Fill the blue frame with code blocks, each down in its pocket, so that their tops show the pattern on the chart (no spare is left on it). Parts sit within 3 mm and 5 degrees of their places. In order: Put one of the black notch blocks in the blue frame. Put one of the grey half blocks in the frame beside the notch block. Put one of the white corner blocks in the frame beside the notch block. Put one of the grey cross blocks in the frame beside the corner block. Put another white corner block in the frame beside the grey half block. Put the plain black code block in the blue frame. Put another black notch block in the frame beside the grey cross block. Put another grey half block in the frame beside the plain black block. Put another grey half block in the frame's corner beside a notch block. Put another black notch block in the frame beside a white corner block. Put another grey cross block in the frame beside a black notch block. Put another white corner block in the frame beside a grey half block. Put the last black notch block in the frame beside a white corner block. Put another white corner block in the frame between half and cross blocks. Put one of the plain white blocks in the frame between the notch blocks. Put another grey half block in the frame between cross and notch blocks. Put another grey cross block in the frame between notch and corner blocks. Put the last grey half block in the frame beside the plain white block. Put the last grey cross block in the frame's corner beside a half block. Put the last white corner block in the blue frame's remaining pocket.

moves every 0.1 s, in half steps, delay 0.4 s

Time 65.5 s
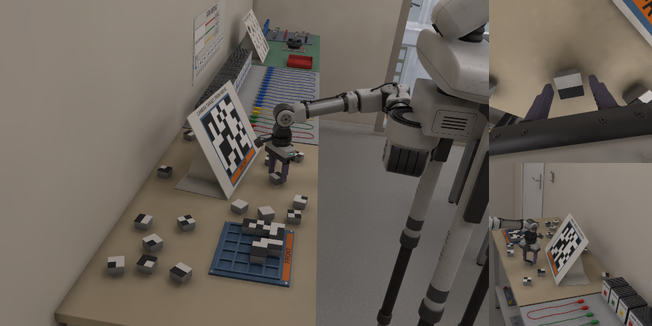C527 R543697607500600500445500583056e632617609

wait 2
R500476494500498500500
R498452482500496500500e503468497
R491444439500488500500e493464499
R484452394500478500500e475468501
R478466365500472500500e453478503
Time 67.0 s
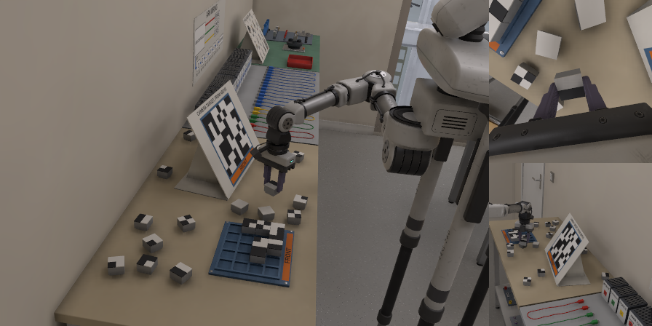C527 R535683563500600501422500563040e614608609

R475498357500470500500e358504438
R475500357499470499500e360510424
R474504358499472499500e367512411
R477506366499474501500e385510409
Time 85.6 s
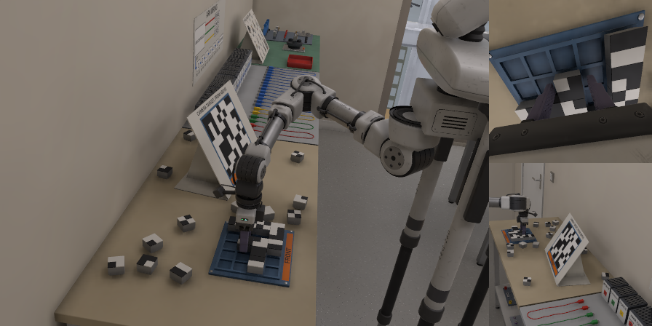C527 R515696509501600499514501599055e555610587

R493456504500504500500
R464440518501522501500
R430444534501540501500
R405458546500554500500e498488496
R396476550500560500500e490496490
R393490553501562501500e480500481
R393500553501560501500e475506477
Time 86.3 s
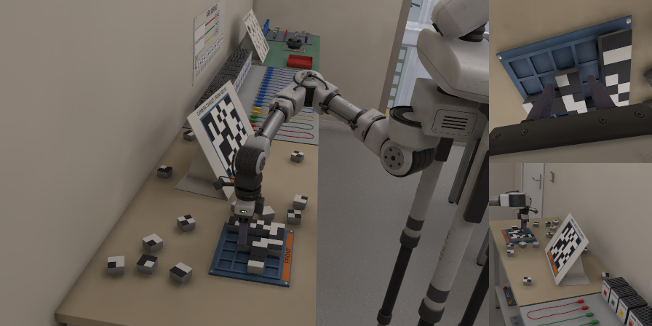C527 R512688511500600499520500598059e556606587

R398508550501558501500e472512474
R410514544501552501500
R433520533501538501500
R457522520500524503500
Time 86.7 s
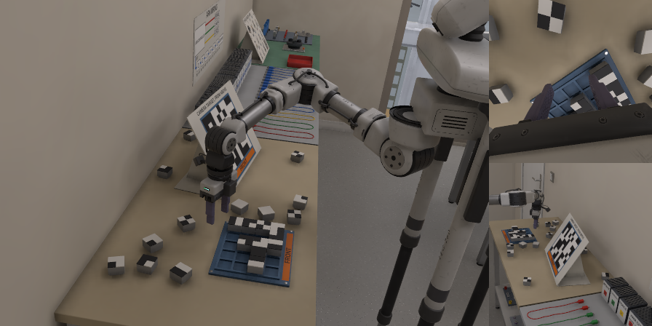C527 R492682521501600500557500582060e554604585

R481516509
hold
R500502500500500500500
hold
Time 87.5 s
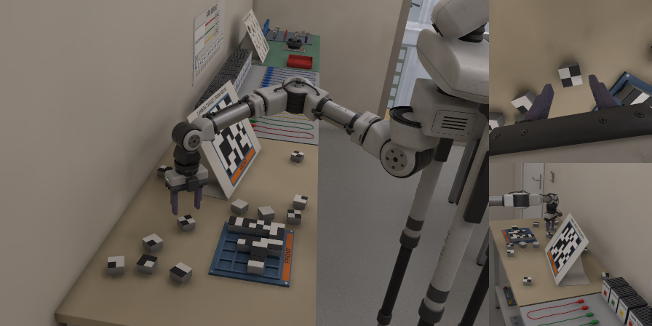C527 R472687532500600500585500553060e547610579

hold
R500500497
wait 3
R501520501
R501542501
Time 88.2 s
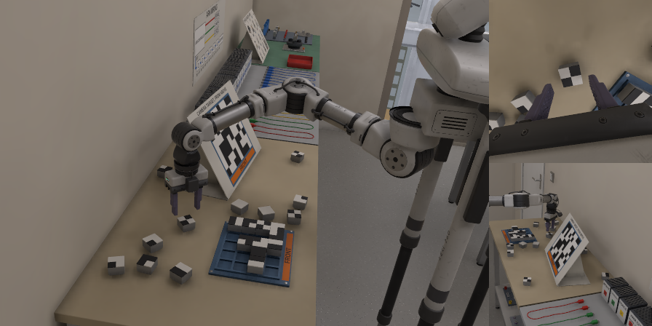C527 R472687531500600500585500553060e547610579

R501554499e494520497
R500548500500500500460
R500530500501500501460
R500514500500500500460
R500504500
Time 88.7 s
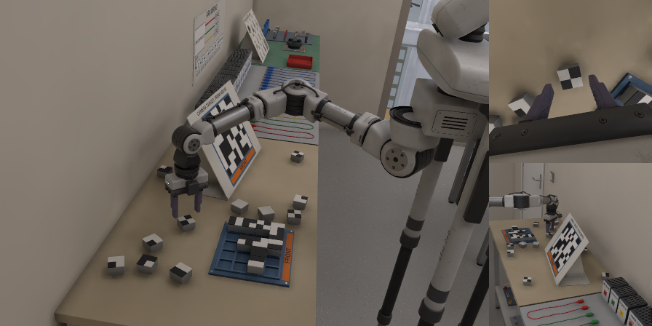C527 R472691532500600500585500553060e547612579

R500502500500500500460
R500500500500500500460
hold
hold
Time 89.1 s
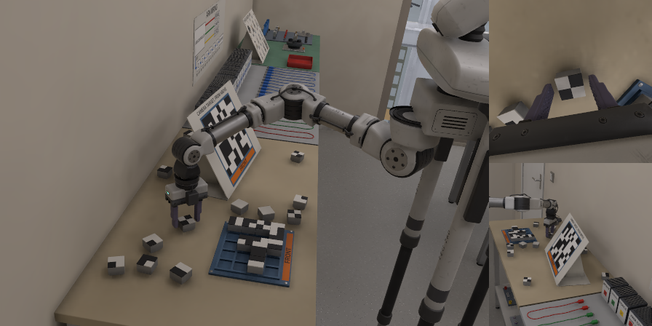C527 R472698531500600500585500553056e546615578

hold
R501476499
R508450494500494500500
R539434476500472500500
R573436456500446500500e528452520
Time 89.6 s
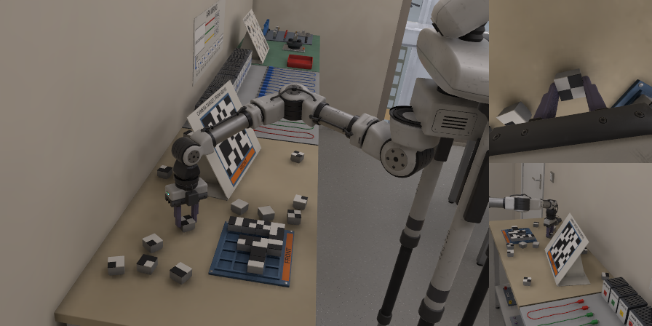C527 R472698531500600500585500553040e546615578

R597452443500428500500e531458523
R603470437501422499500e525470518
R600490437500422497500e516486512
R591502443500430497500e510496510
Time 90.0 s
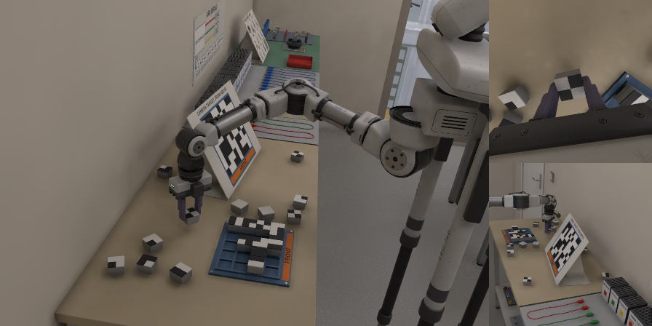C527 R477688528500600500578500563040e548611580

R569512458499448499500e504506507
R544520473500466500500e499508501
R519516488
R507508496500494497500
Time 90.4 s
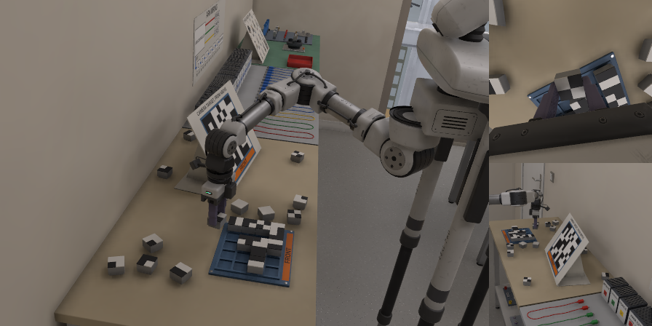C527 R497683516500600500535500594040e553604584

hold
R500500500500500500500
hold
hold
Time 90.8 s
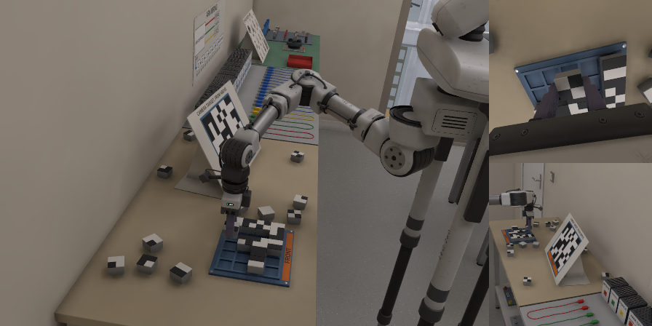C527 R505685511499600500514500599040e553605584

R500510500
R500522500499502499500
R500530500
R499532501
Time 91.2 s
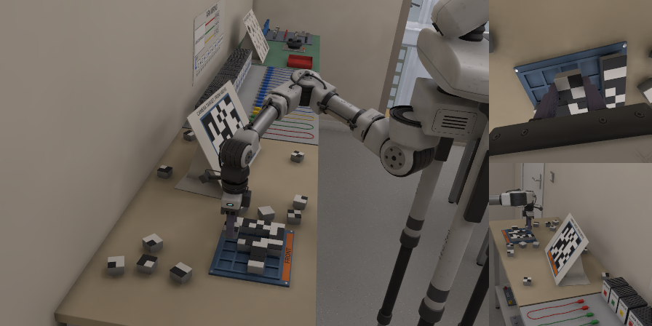C527 R505686511500600500514500599040e553605584

R500532500
R501528499
R501520501
R501512501500500500515
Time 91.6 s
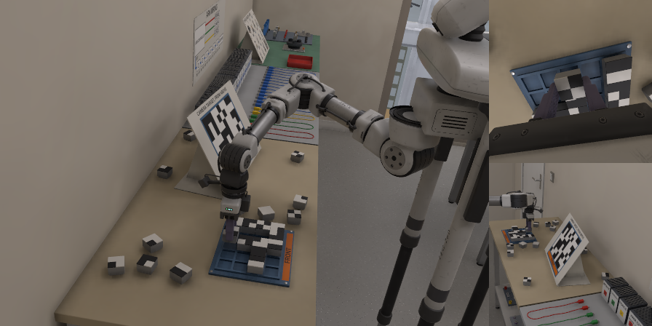C527 R505690511501600500515500599040e553608584

R500510500
Re499496499
hold
hold
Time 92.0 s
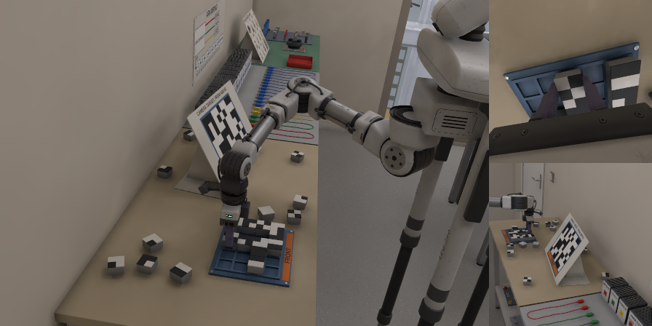C527 R505695511500600500515500599040e552611584

hold
hold
hold
R497474500500500500505
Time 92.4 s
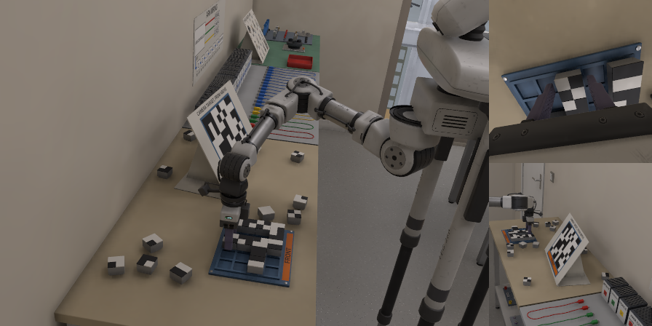C527 R505696510501600500515500599055e552611584

R486450495500498503500
R445442476500492506500e479476472
R401450457502484510500e453484442
R371466445502480513500e438496423
R364478441500480514500e438508417
R362486443499480516500e442518416
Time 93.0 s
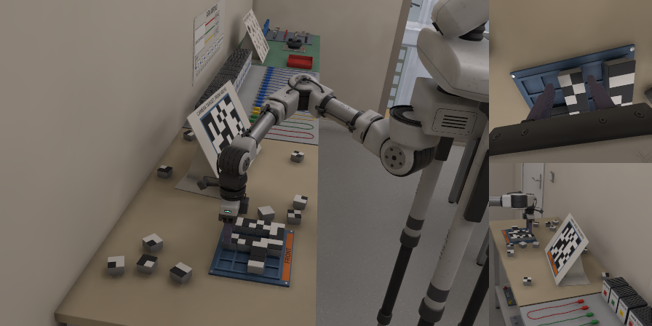C527 R503689510499600500514501599056e552609584

R362492443499478516500e446526411
R362498443499478516500e449528403
R362504443499480516500e455534398
R369508447496482516500e461536395
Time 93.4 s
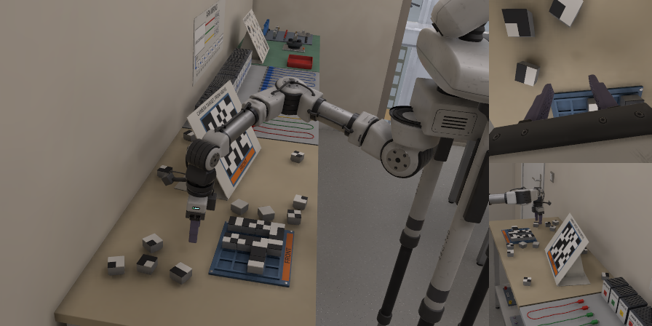C527 R477683499492600500501500600060e541607570

R384514452498482514500e468536391
R412518465498486511500
R443520477499492510500
R470512491500496506500
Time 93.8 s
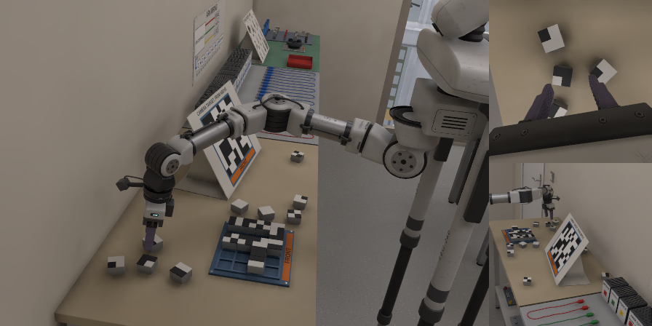C527 R450683488483598498486500599060e530613551

R490506496500498503500
hold
hold
R500522500
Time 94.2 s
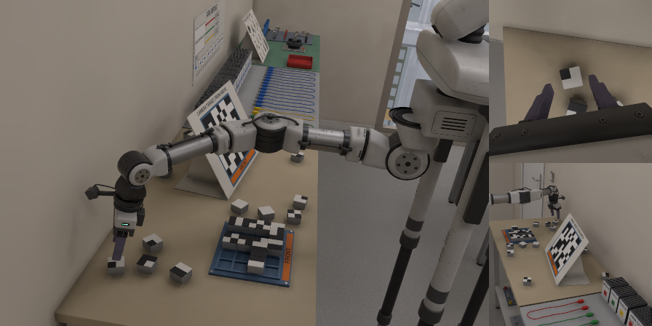C527 R434687482477597495478500598060e525620532

R501542501
R501556501
R499552501500500500460
R500534500500500500460
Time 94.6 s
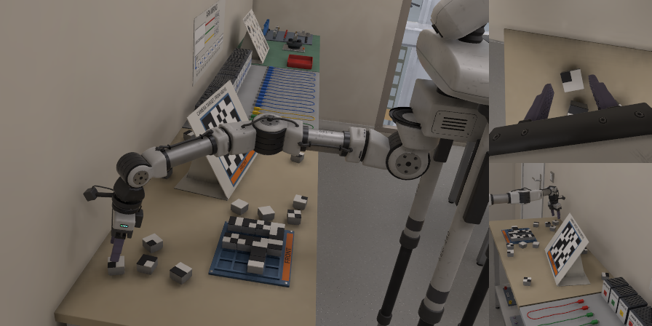C527 R433687482477597495477500597060e525621531

R500516500500500500460
R500502500500500500460
R500502500500500500490
R500502500500500500490
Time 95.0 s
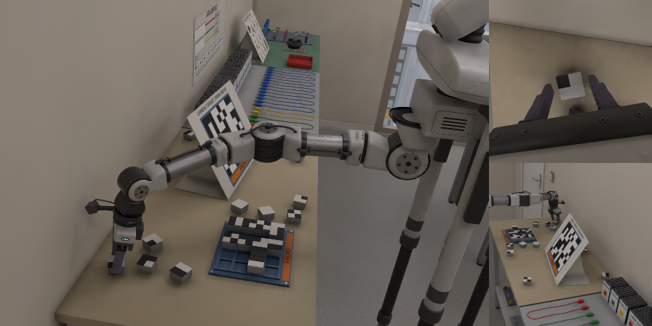C527 R434698482477597495477500597057e525626530

R500502500500500500490
hold
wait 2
R500478500e502484504
R506454500500502500500e500466514
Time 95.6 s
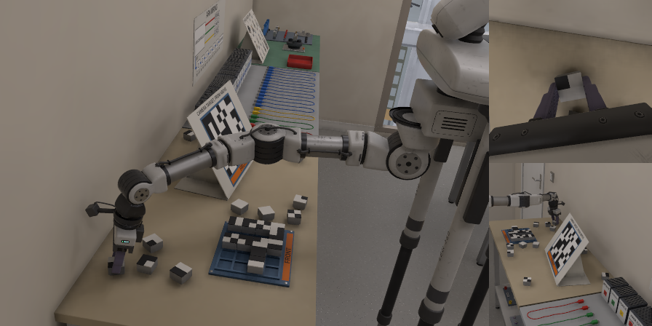C527 R434698482477597495477500597040e525627530

R537432504500506500500e507446551
R574432509500510500500
R607450515501514499500
R624470514501516499500e532448595
R632484514500518497500e534452584
R634490515500518497500e537458575
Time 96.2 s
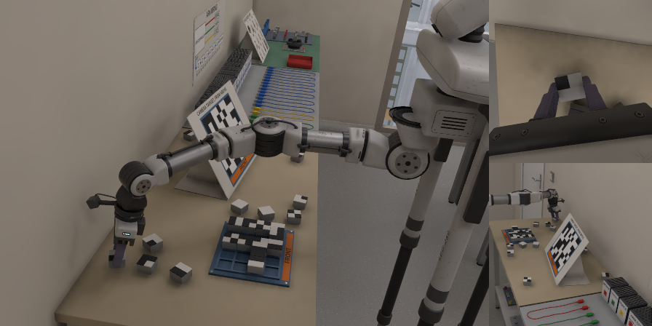C527 R436690482476597495479500598040e525621534

R634496515500518497500e535464562
R635500514500518497500e534466554
R634502515501518499500e533470547
R632506514501518499500e530476539
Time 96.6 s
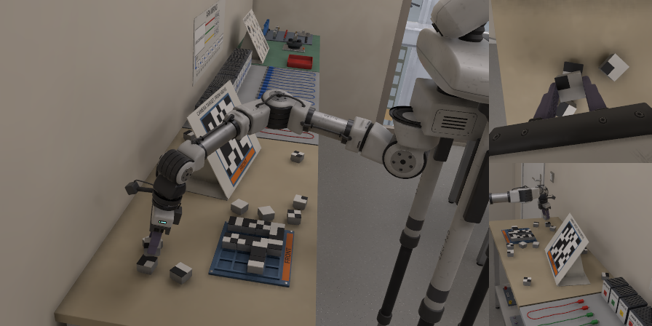C527 R459682484475597498490500599040e532610554

R625510513501518499500e525482532
R612514512500516497500e519488523
R582518508500512497500e512494517
R553520505501508499500
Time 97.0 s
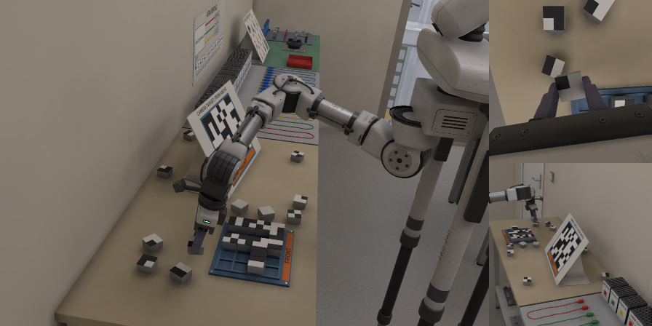C527 R486681487475597500502500600040e539603566

R526514502
hold
hold
R500500500
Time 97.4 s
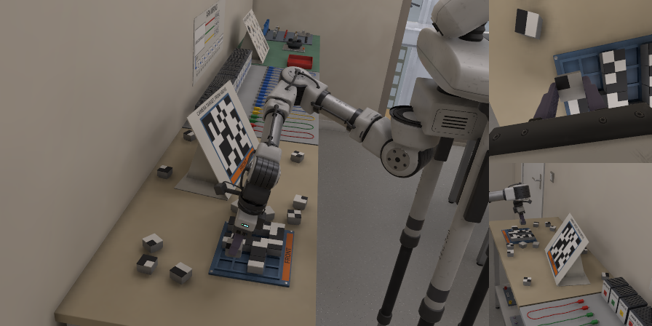C527 R508684489476597503513500599040e543600571

R500502500
R499510499499500499500
R499520499
R499528499497500500500
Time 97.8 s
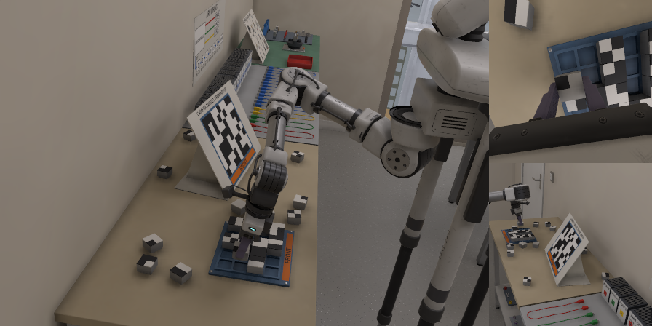C527 R511685489476597504514499599040e543601571

R501530499
R503530500
R504528498500500500500
R503520500
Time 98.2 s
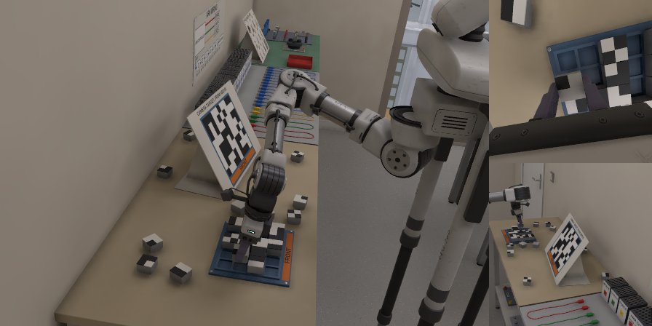C527 R511688489477597503514500599040e543602571

R500512500500500500515
R500506500
hold
hold
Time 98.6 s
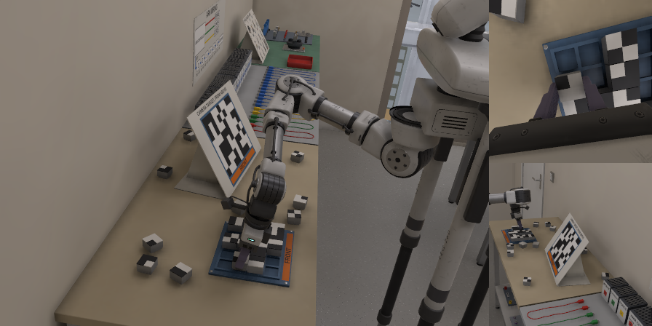C527 R512694488476597503515501599040e542606571

hold
R500500500
hold
hold
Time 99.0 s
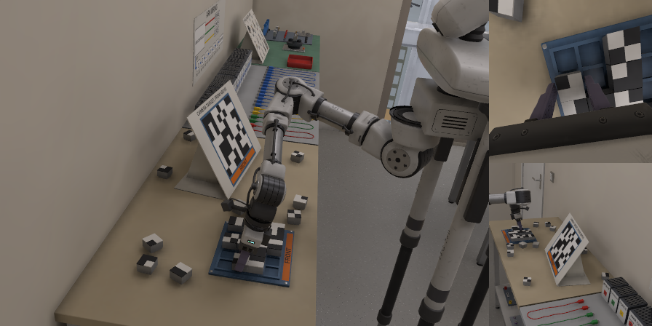C527 R512695488476597503514501599054e541607571

R500478500500500500505e504480498
R493454499500496500500e510466504
R460442499500472494500e512470505
R425446496501448490500e506486503
R399460496501432487500e496506496
R391474494501426487500e481522479
R388486494504422487500e471532467
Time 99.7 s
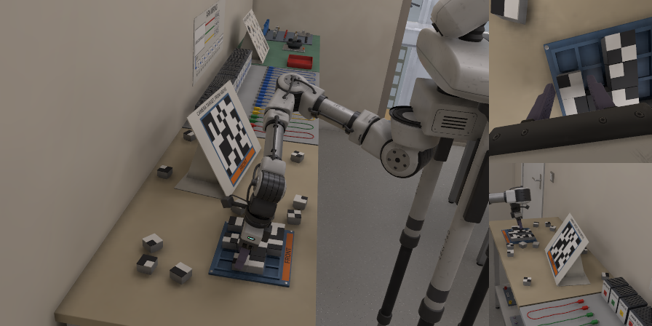C527 R511691488476597502514501599055e542604571

R388492494505420488500e461532448
R389498495507420490500e457532432
R389502495508422491500e458532422
R395508495510426495500e457530411
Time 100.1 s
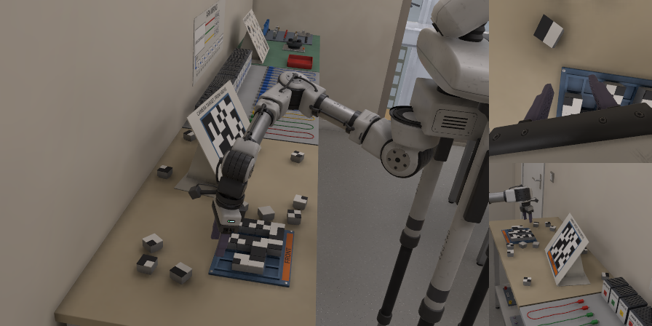C527 R493683488485599495472500596060e542604570

R406512495508434497500
R430518495507450498500
R455520499506468500500
R477514501
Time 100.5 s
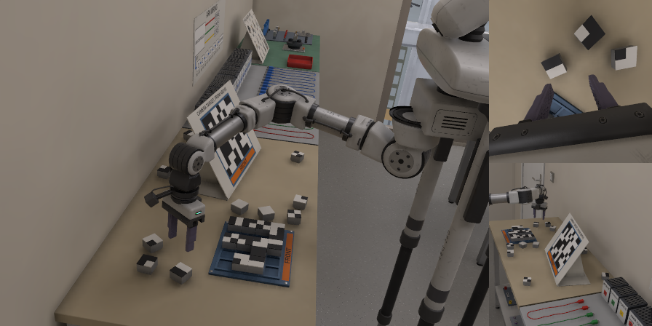C527 R471682488497600495425501567060e533611557

R492506500503496503500
hold
hold
R493526490500488500500
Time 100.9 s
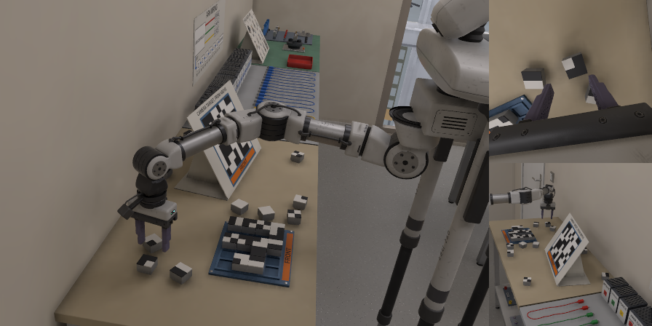C527 R456685487501600499407501536060e527617542

R485550484500480500500
R487562485500484500500
R494550495499494501460e498522487
R500532500499498501460
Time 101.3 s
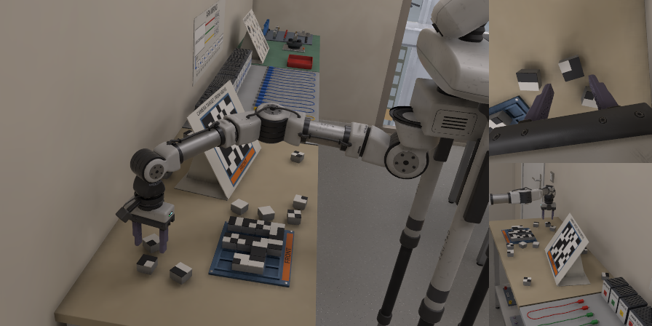C527 R455686487500600500406500534060e527617541

R499512501500500500460
hold
R500500500500500500460
R500500500501500501490
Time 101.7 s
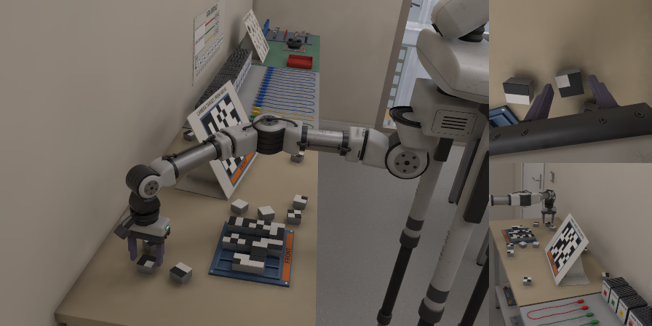C527 R453697485501600500403500524060e526624537

R500500500500500500490
R500500500500500500490
hold
hold
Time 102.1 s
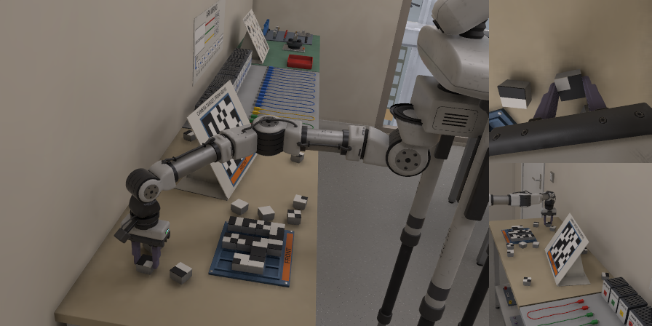C527 R453698485500600500403500524040e526624536

hold
hold
hold
R503472500
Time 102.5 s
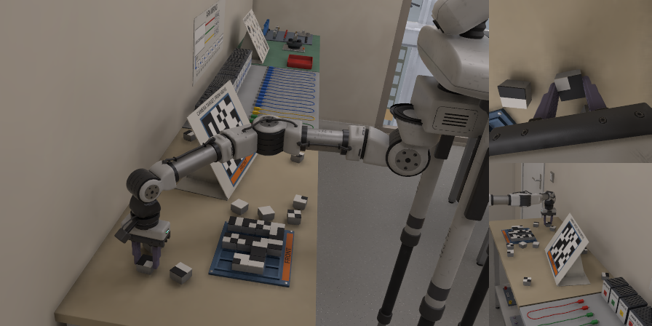C527 R453698485500600500403500524040e526624536

R508448500500492500500
R537436504500464500500
R568442509500434500500e516456567
R587456513500416500500e523460578
R594470514501410499500e525472573
R597482511500408497500e528484570
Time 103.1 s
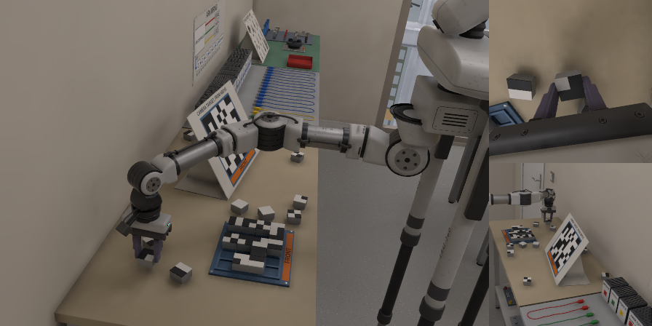C527 R454692485500600500402500520040e526622538

R597488511500408497500e528488564
R597492511500406497500e528490558
R597498511500406497500e527494553
R591504511500412497500e526500546
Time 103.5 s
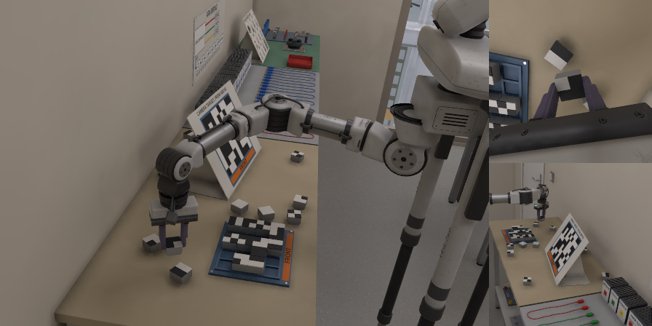C527 R471683487499600501407499463040e531614553

R581510510499420499500e523502540
R561516508500440500500
R540518504500462500500
R520512502501482499500
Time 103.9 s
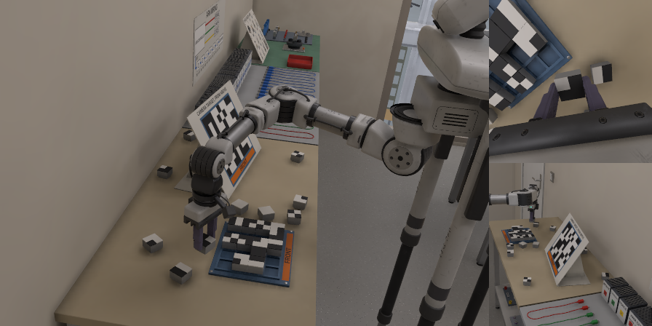C527 R491682489500600500449500414040e536612565

hold
hold
hold
hold
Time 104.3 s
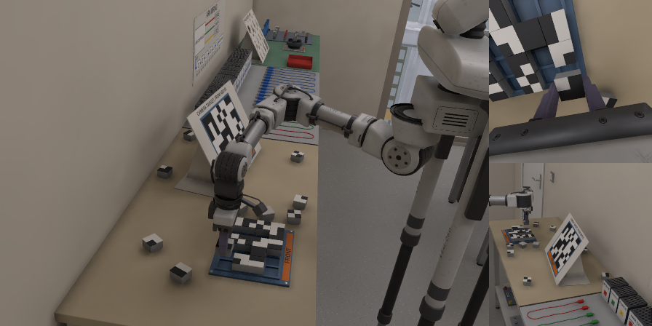C527 R502685490499600500484500401040e540613571

R500502500
R500504500
R500504500
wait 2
R497518500499498501500
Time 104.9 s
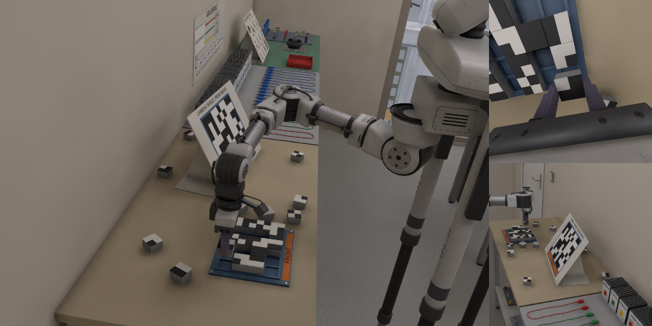C527 R502685490500600500485500401040e540613571

R496530502
R499536501
R500532500
R501530499
R501528501
